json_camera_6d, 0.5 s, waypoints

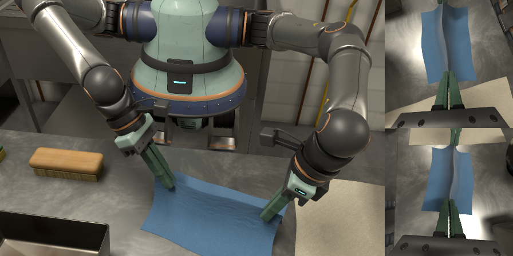R -48 105 715, 47 79 39, -37 58 -73, 2. L 139 156 657, -32 65 69, 38 -58 72, 2. Camera 608, 0 -76 -65
{"right": {"position": [-0.048, 0.105, 0.715], "rotation": [0.801, -0.199, -0.564, -0.368, 0.580, -0.727], "gripper": 0.002}, "left": {"position": [0.139, 0.156, 0.657], "rotation": [-0.869, -0.490, 0.062, 0.379, -0.581, 0.720], "gripper": 0.002}}

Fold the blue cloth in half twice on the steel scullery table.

{"right": {"position": [-0.077, 0.072, 0.626], "rotation": [0.851, -0.344, -0.396, -0.173, 0.530, -0.830], "gripper": 0.000}, "left": {"position": [0.121, 0.097, 0.600], "rotation": [-0.914, -0.402, -0.055, 0.184, -0.533, 0.826], "gripper": 0.000}}
